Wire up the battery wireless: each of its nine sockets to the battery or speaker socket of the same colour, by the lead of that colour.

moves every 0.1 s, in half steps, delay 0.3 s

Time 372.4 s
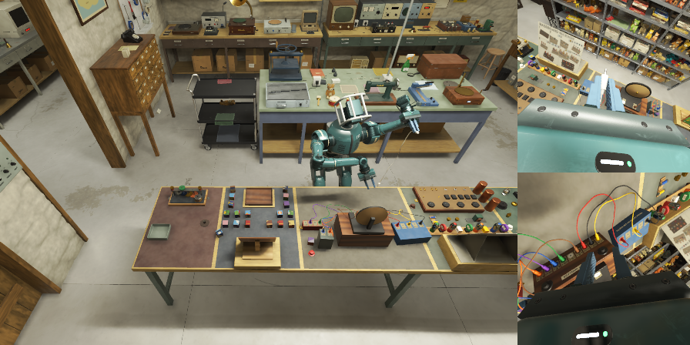C544 R694860575541581459589454498032e596814593 L736750590521547414403500476011e769779662

hold
hold
hold
hold
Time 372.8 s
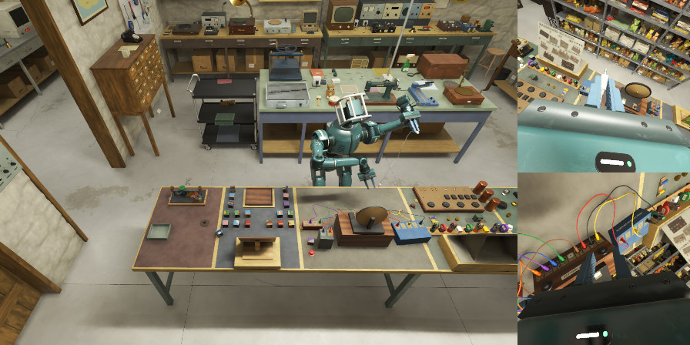C544 R694860575541581459589454498032e596814593 L736750590521547414403500476011e769779662

hold
hold
hold
hold
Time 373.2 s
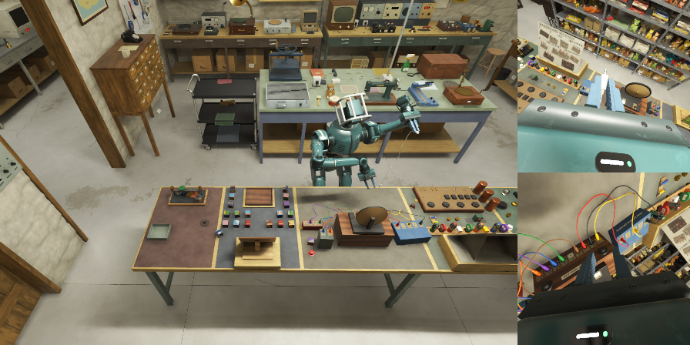C544 R694860575541581459589454498032e596814593 L736750590521547414403500476011e769779662

hold
hold
hold
hold
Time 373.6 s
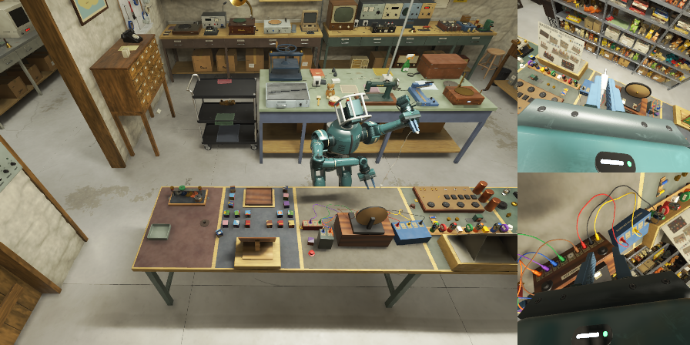C544 R694860575541581459589454498032e596814593 L736750590521547414403500476011e769779662

hold
hold
hold
hold
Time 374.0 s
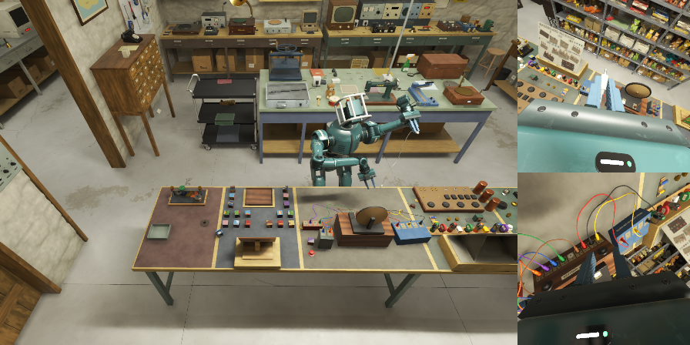C544 R694860575541581459589454498032e596814593 L736750590521547414403500476011e769779662

hold
hold
hold
hold
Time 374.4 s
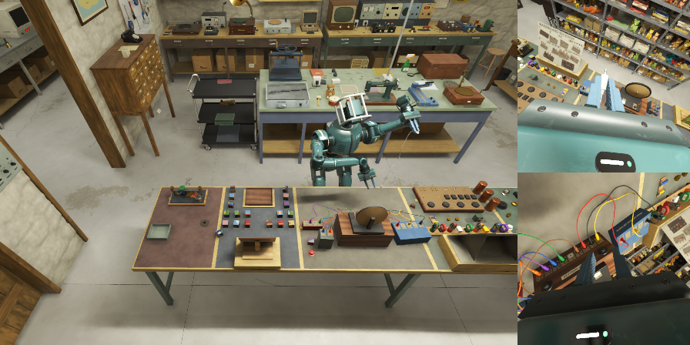C544 R694860575541581459589454498032e596814593 L736750590521547414403500476011e769779662

hold
hold
hold
hold
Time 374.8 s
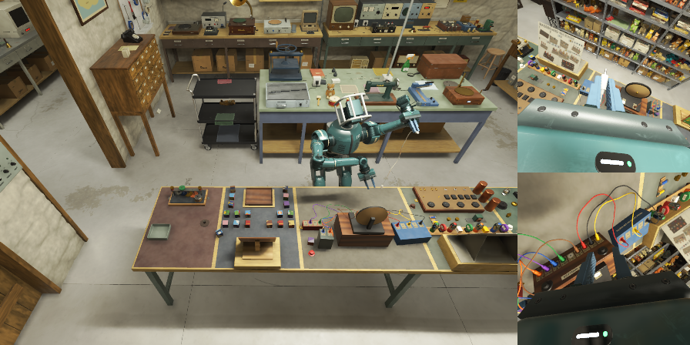C544 R694860575541581459589454498032e596814593 L736750590521547414403500476011e769779662

hold
hold
hold
hold
hold
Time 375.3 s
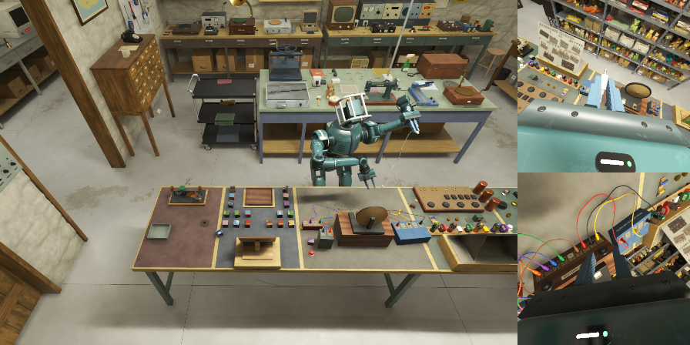C544 R694860575541581459589454498032e596814593 L736750590521547414403500476011e769779662

R501504507495490502500
R502510517488480501500
R505516530481468501500
R507522538476456503500
R509524543473450504500e481508501
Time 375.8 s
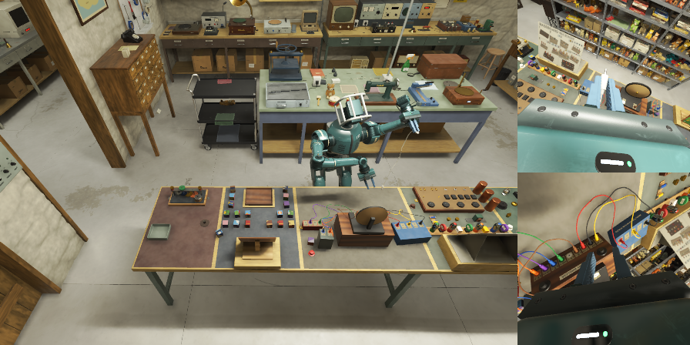C544 R694860576543581459589455504032e596814593 L736750590521547414403500476011e769779662

R507526547471448503500e483508502
R509524548471446503500
R508526549471446503500
R508526549471446503500
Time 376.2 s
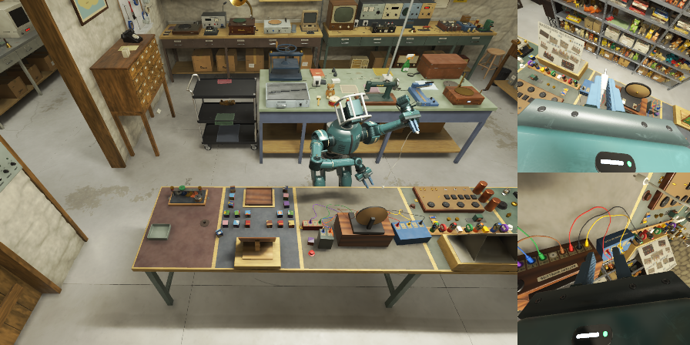C544 R696865585555574461582461541032e593816593 L736750590521547414403500476011e769778662

R506526548471448503500
R508528549471446503500
R510528550471448503500
R518530543473452504500
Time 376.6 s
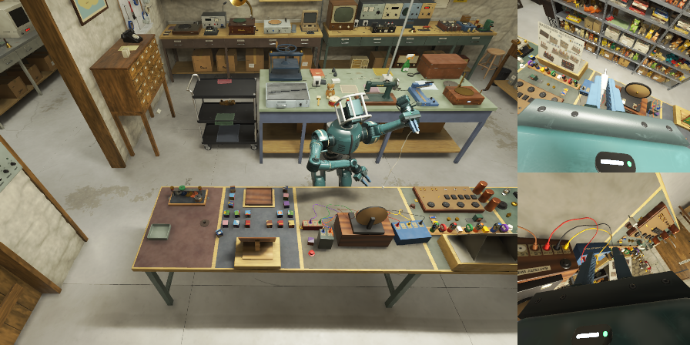C544 R698871595567568470558476578032e590819594 L736750590521547414403500476011e770778662

R531530536476458503500
R543526518486474502500e546500490
R547522500
R538512493
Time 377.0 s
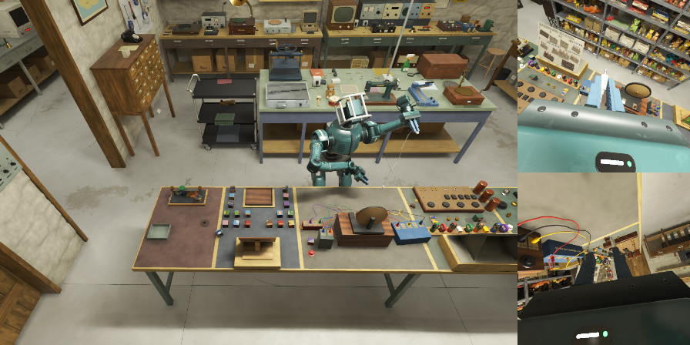C544 R701877605574565483525497597032e591821593 L736750590521547414403500476011e770778662

R522506496
hold
R503500499
hold
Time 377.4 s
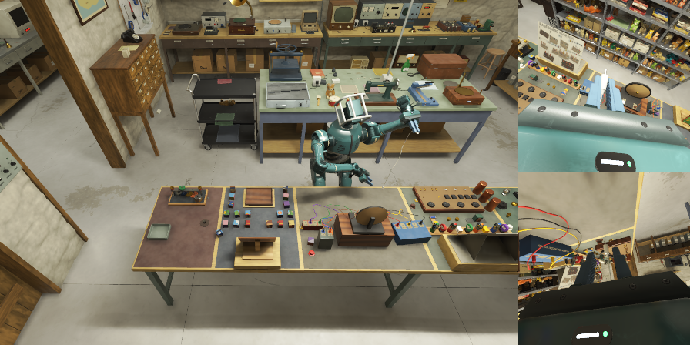C544 R710881606575564486517501598032e600822591 L736750590521547414403500476011e769779662

R500500500
R502502501
R515504497499500502500
R531506492499500502506
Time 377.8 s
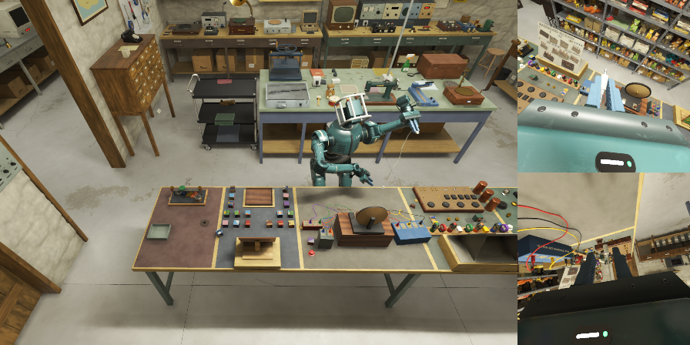C544 R711881606575564486518501598032e602822591 L736750590521547414403500476011e769779662

R548510489500500504500
R557514489499500506503
R560514488
R556514488498500504500
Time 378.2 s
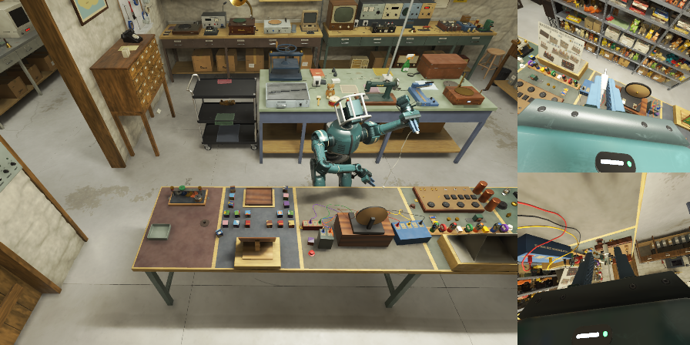C544 R715883605575565486518501598038e605822591 L736750590521547414403500476011e769779662

R543514491
R532514494
R524514497
R520510497
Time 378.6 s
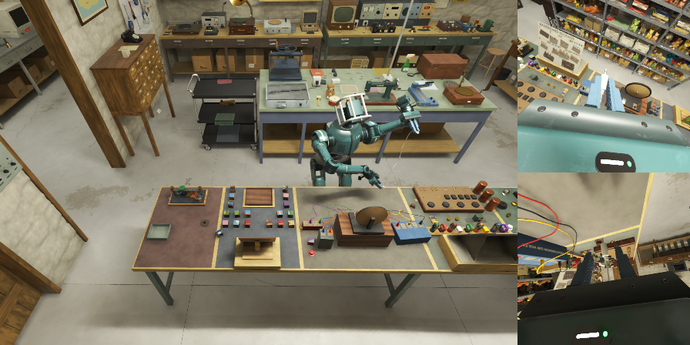C544 R728886602572568486517503598040e619822591 L736750590521547414403500476011e769779662

R513506498
hold
hold
R500500500500500500460
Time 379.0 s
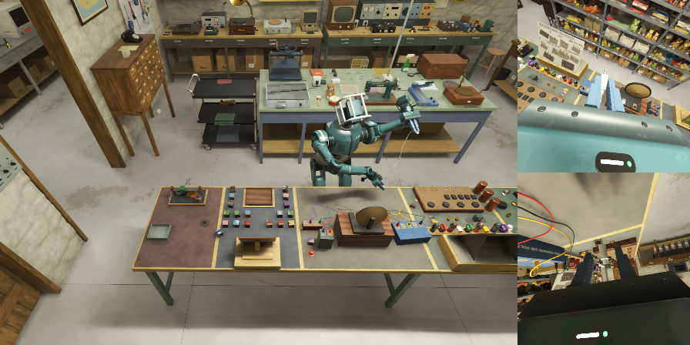C544 R733888601572568486517502598040e625824592 L736750590521547414403500476011e769779662

R500500500
hold
hold
hold
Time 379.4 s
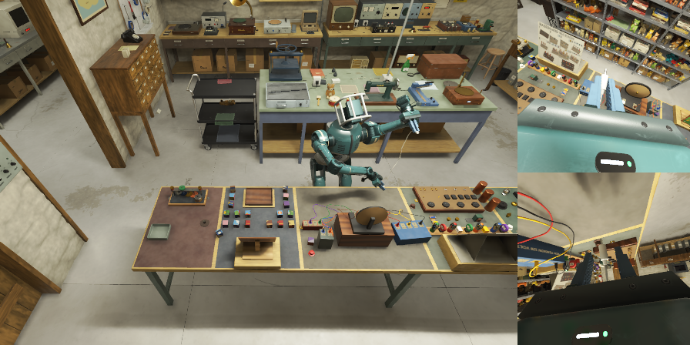C544 R733888601572568486517502598040e626824592 L736750590521547414403500476011e769779662

hold
hold
hold
hold
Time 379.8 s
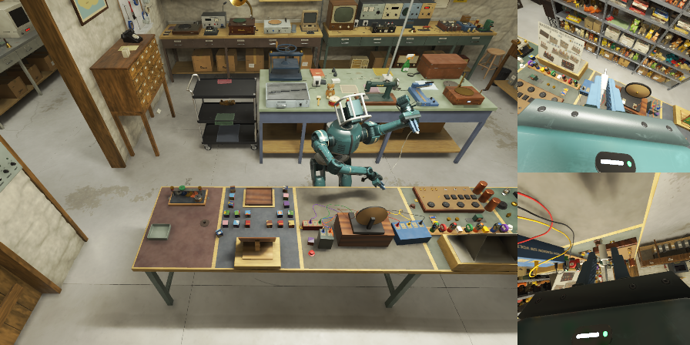C544 R733888601572568486517502598023e626824592 L736750590521547414403500476011e769779662

hold
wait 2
R482488495502506501500 L493520496504502500500
R462474491501512503500 L481546493507506499500
R436458485503516504500 L469576486511508501500
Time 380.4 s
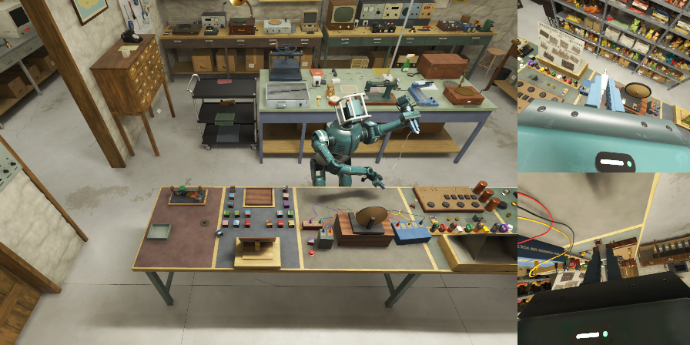C544 R733888601572568486517502598012e626824592 L736750590521547414403500476011e769779662

R416446479503522504500e428450499 L460598481517510502500
R405438475504526505500 L453610478517512502500
R400436475503526506500 L450612479517512502500
R398434474503526506500 L450614479515510501500
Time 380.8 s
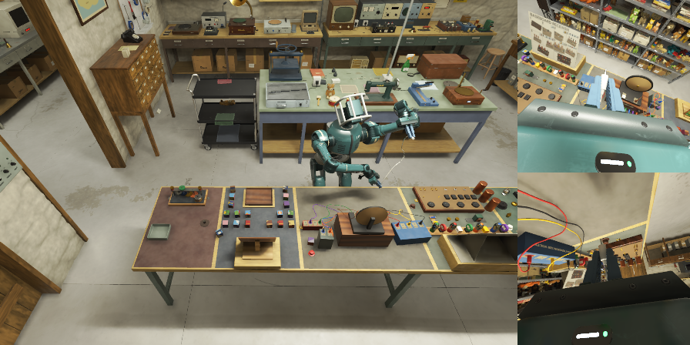C544 R723882599569569479527502596012e619820591 L731762587517553417402501480011e771782660

R398434474503526506500 L448614478515510501500e501530471
R396434475503524506500 L448612478512510502500
R398434476503524504500 L448610478511508501500
R398432476503526504500 L448612475511508501500
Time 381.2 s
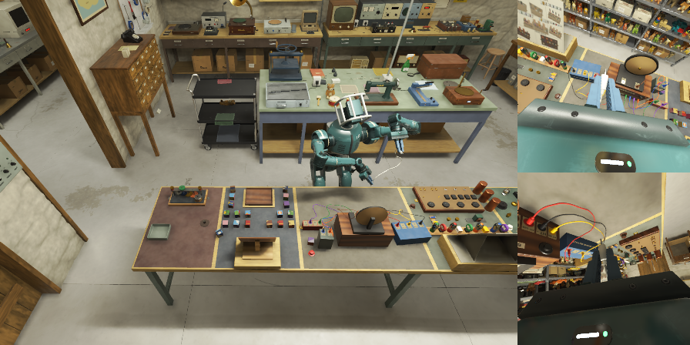C544 R704869594562572469543501590012e599808594 L722784583511561422401502488011e773790654

R396434475503526506500 L446610474510508503500
R398434476503524506500e415482560 L448610475508506502500
R398432476503524506500e420490562 L448610475506506501500
R396434475503526506500e427500561 L447608477504506500500
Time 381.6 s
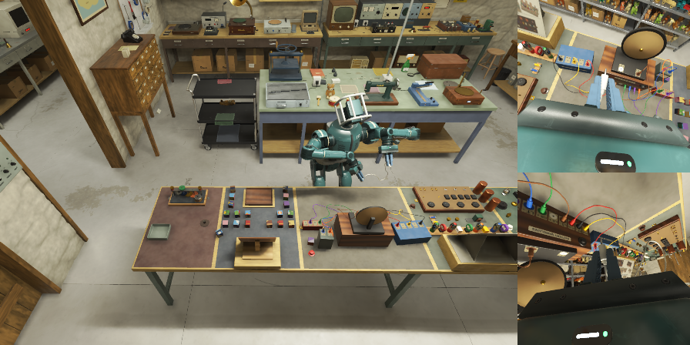C544 R678853589552575459561501579012e578800603 L709812577505569428400502495011e772797646

R396434475504526505500e436508557 L451610477504504502500
R399434477504526505500 L453612478504504502500
R406440478502526505500 L455614479504504500500
R424452481502522505500 L456614480504502500500e466552466
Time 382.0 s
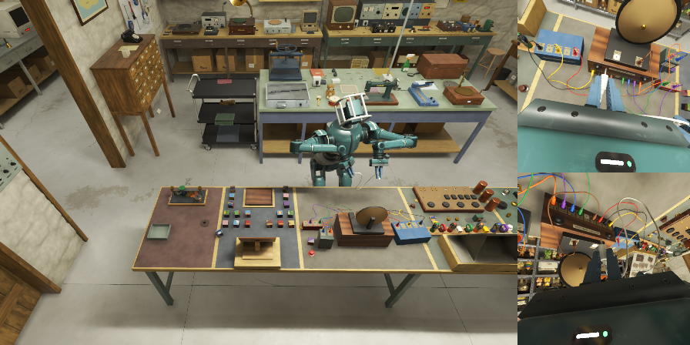C544 R656839584541578452575502567012e560799617 L697836572501572431400501499011e767807637

R446464488503516504500 L459612479502502501500e467554472
R466478491 L463614481502502501500e464556474
R482488495499504502500 L462616482502502501500e465562477
L462616482502502501500e458566481
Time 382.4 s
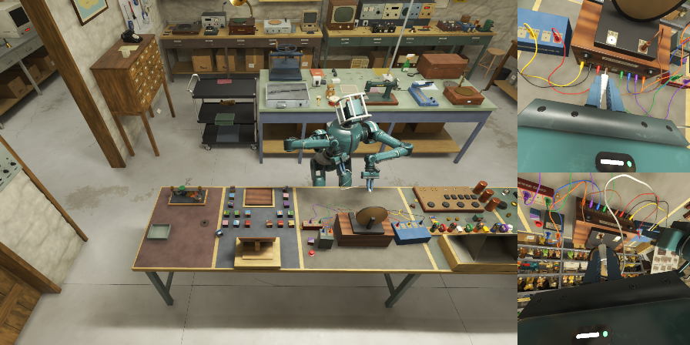C544 R637827580530580448585503553012e551801626 L687861567500574433400501501011e760818629

L466614482e456566484
L468614479e456564489
L471606474e455562492
L482574466e462544496
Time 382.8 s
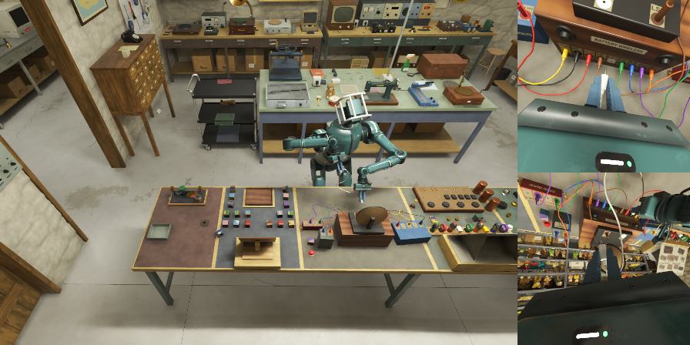C544 R634825579527580447586504551012e549801628 L679887563499575434400500502011e751831624

R500500500 L492546460500502500500e472526497
L497522467e483512498
L501510480e492504498
L501502489
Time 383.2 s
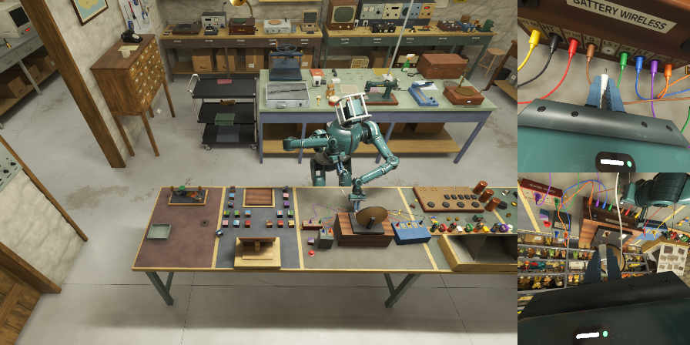C544 R634825579528580447586504551012e549802628 L674907556499575434400500503011e741844622

hold
L501500498
hold
hold
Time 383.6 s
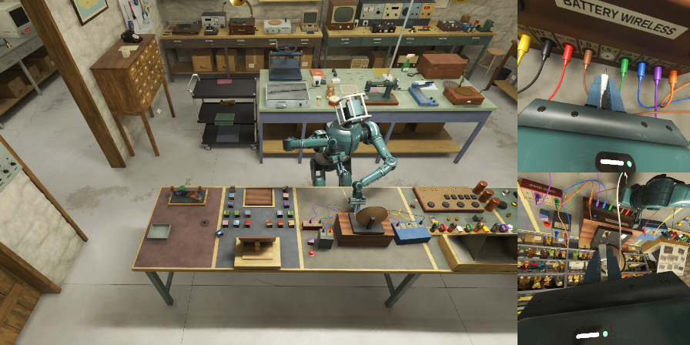C544 R634825579528580447586504551012e549802628 L674909552498576434400500503011e738846621

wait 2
L500500491
L500502482
L499502479
L499502479
L500500482
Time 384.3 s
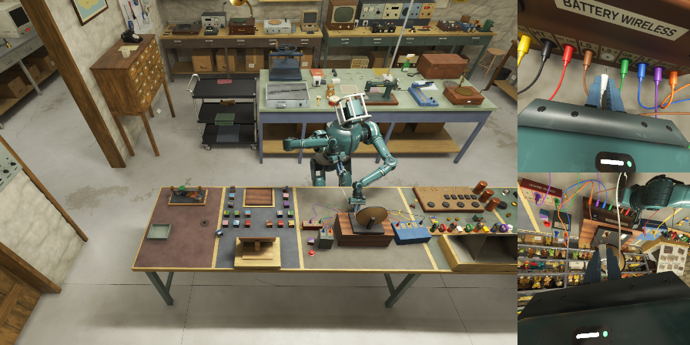C544 R634825579528580447586504551012e549802628 L674909551498575434400500503011e738846621

L499500484
L500500482
L499500481
L500498478
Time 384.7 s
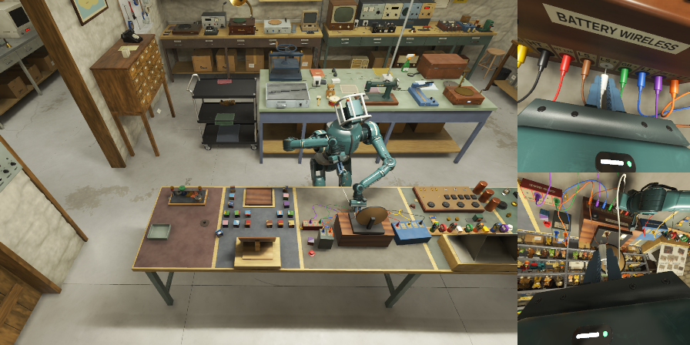C544 R634825579528580447586504551012e549802628 L674910547498576435400500503011e736846621

L500498473
L500498470
L500498466
L500498470
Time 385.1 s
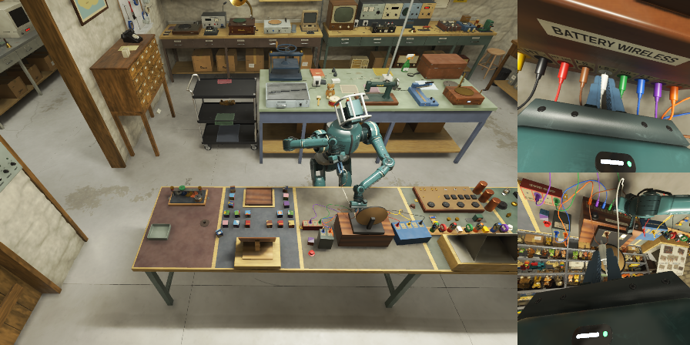C544 R634825579528580447586504551012e549802628 L674910544498576435400500503011e733846620

L500498473495500502500
L500498482
L502498492
L501498498
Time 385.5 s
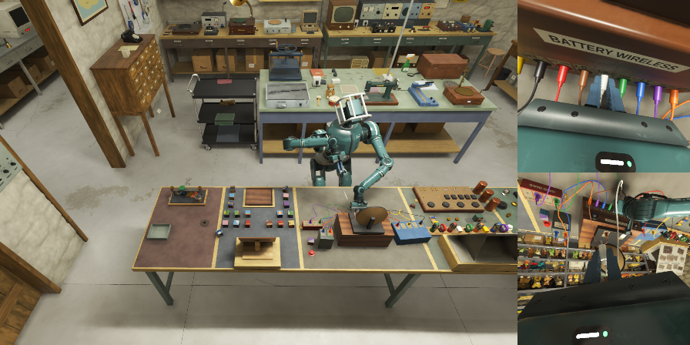C544 R634824580528580447586504551012e549802628 L674910542499578437400501503011e731847620

L501498503
L500498504
hold
hold
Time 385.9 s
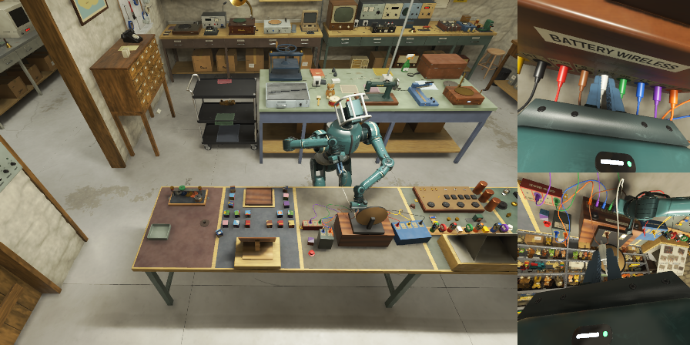C544 R634825579528580447586504551012e549802628 L674910542498576436400500503011e733847620

hold
L500498500
hold
hold
hold
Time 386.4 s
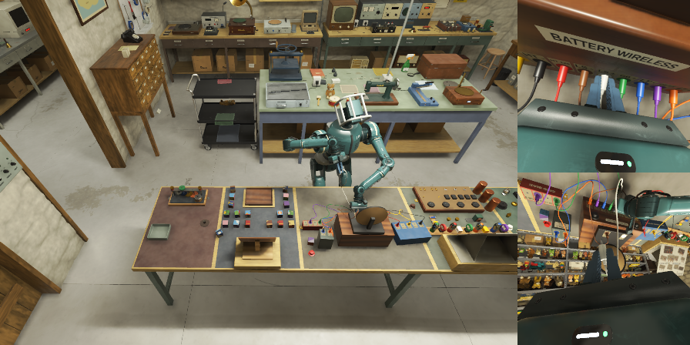C544 R634825579528580447586504551012e549802628 L674910542498576435400500503011e733847620

L501500503500500500511
hold
hold
L500500500
R505502496500502500500 L500492504
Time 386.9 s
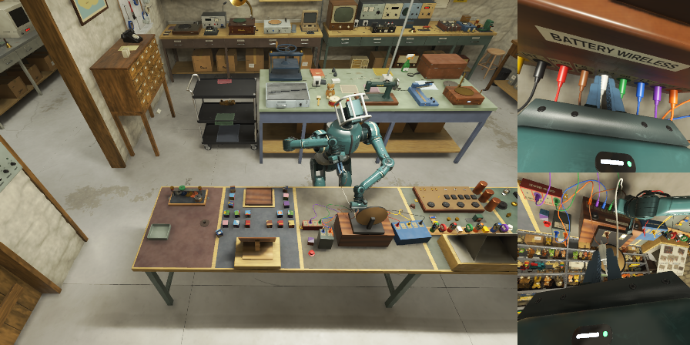C544 R634825579528580447586504551012e549802628 L674910542498576435400500503015e733847620

R514508489496504498500 L501476521
R527516478495504497500 L503454538
R542524463493504496500 L502430553
R554532452491506495500 L504416565
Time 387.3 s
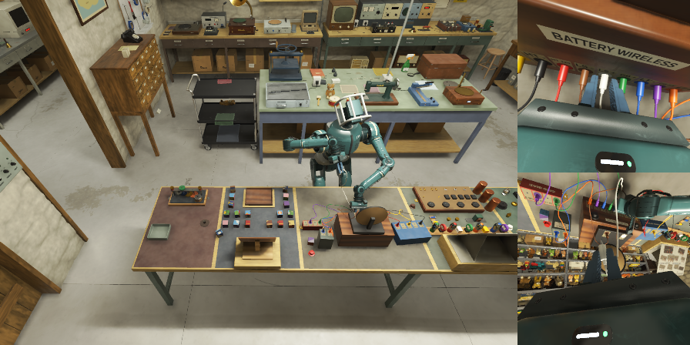C544 R634825579527580447586504550012e550802627 L674909543498576435400500503022e734847620

R564538446493506496500 L513410570502498501500
R569540441493506496500e562482451 L528414571504496505509e555446515
R569540441493506496500e565486453 L550422569510492507500
R571540442493504496500e568494452 L569426567512490511500
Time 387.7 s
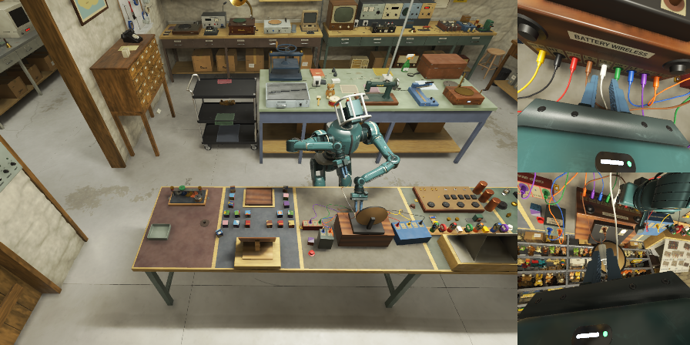C544 R643830571527577442588504547012e556800621 L674895554498576435400500503022e742839621

R571540442493504496500e570502453 L574432566514490512500
R570542439493504496500e573506455 L577432565514490512500
R569540441494504495500 L575432564513490509500
R569540441494504495500 L574432566513488509500
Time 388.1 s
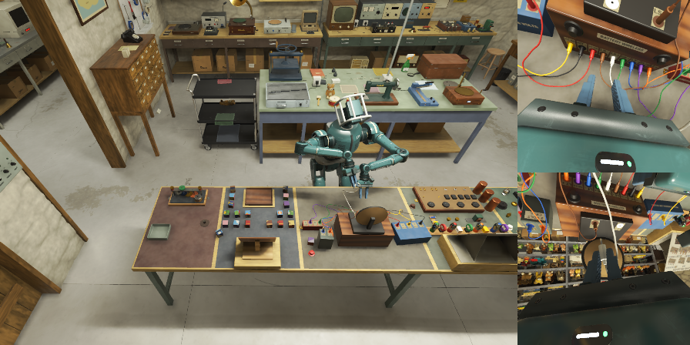C544 R658839558527574438590504543012e570797610 L684877569497579438400494498031e757829627

R567542440491506495500 L576432566513488509500
R564544443489506494500 L576432566513490509500
R551548450489506494500 L574432566513490509500
R535548459493504496500 L565438556512490508500
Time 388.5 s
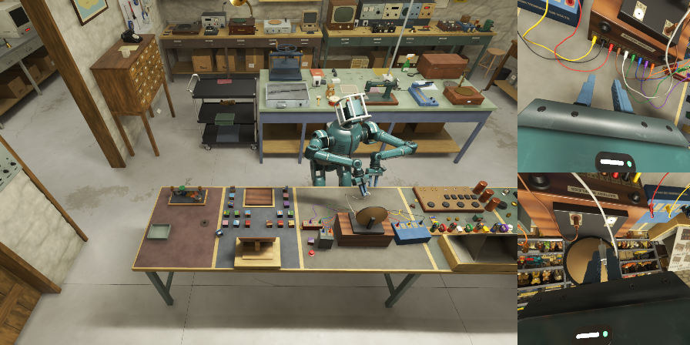C544 R673848545527570434592503540012e586799600 L701862583495584445401487489031e774822639

R517540471496502498500 L551452545511492506500
R507530481 L535468532509494505500
R503518490 L520480517505496503500
R500510496 L510490507
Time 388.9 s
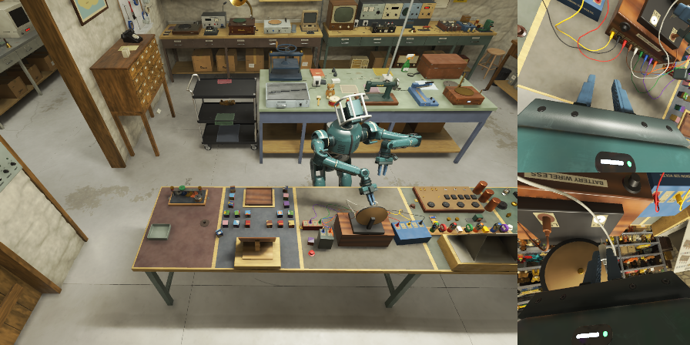C544 R684859535526565428593502536012e600807594 L717848597493587452404481481031e786817655

R499504497 L504496505
hold
R500500500 L502500501
hold
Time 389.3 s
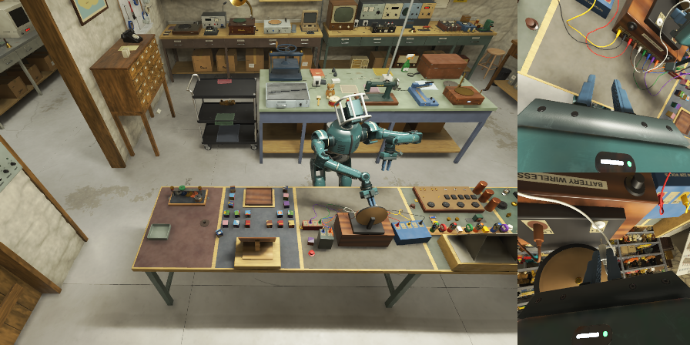C544 R686863532526564428593502536012e602810593 L722843602492589456405480477031e789816660

R500500500
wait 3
L498500499
hold
hold
R500508500503500499500
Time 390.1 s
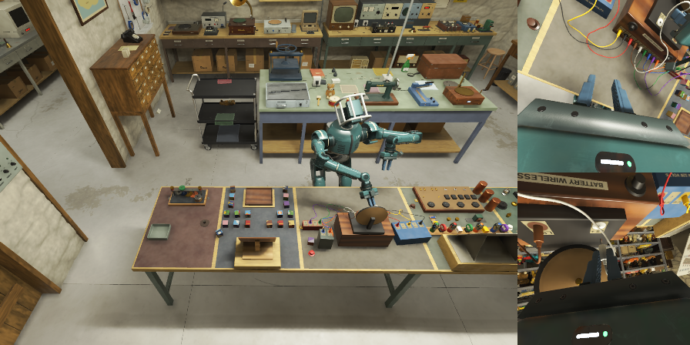C544 R685863532526564428593502535012e602810593 L722843602492589456405480477031e789816661

R500518500504500500500
R500522500506500501500
R502522501
R500520500
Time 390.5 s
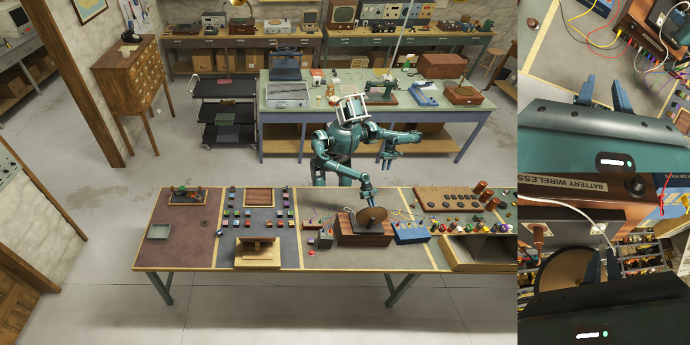C544 R686865532526565429593501536012e602810593 L722843602492589456405480477031e789816661

R500516500
R500512500
R500510500
R500506500
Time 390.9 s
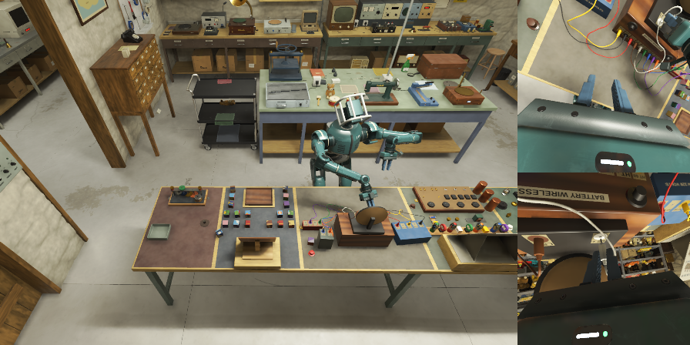C544 R686869532526567430593501536012e603812593 L722843602492589456405480477031e789816661

hold
R500504500502500501500 L501500498
hold
hold
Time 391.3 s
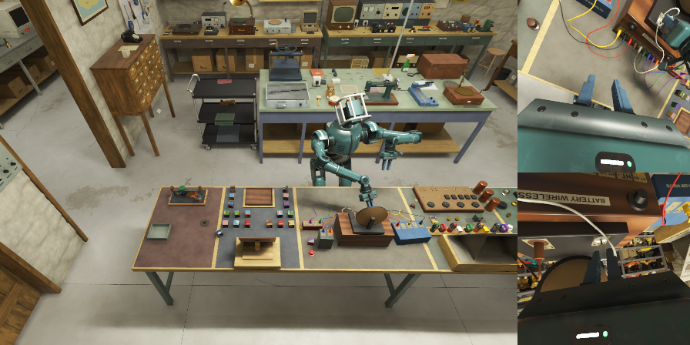C544 R686870532526567430593501536012e603813592 L722843602492589456405480477031e789816661

R500508500
R500512500
hold
hold
R500502500
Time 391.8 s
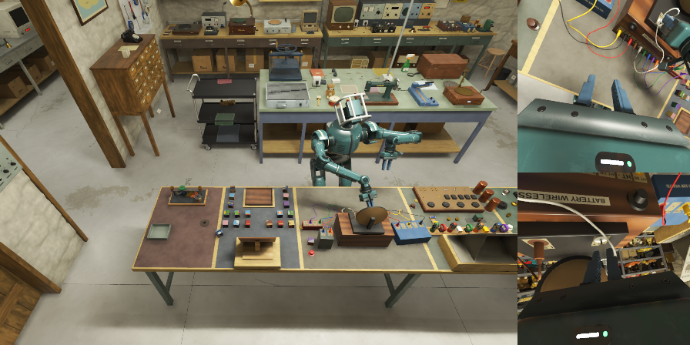C544 R686870532526567430593501536012e603813592 L722843602492589456405480477031e789816661

R500494500
R500492496501500498500
R503494490
R502504492
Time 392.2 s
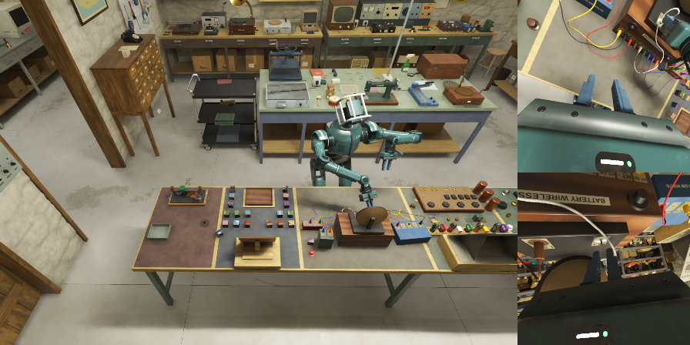C544 R686870532526567430593501536012e603813592 L722843602492589456405480477031e789816661

R502510496
R500510500
R500510500
hold
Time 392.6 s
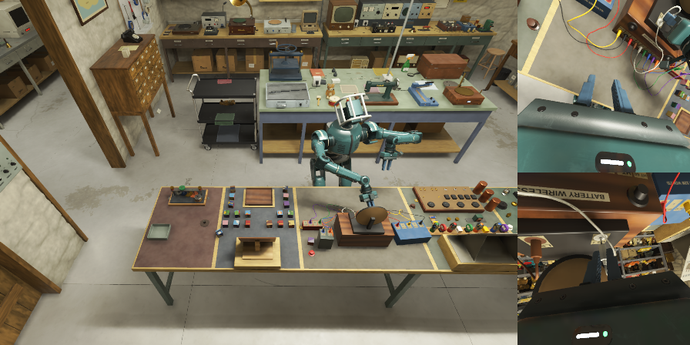C544 R686870530526567430593500536012e603813592 L722843602492589456405480477031e789816661

hold
hold
R500512500
R500518500
R500524500e505506498
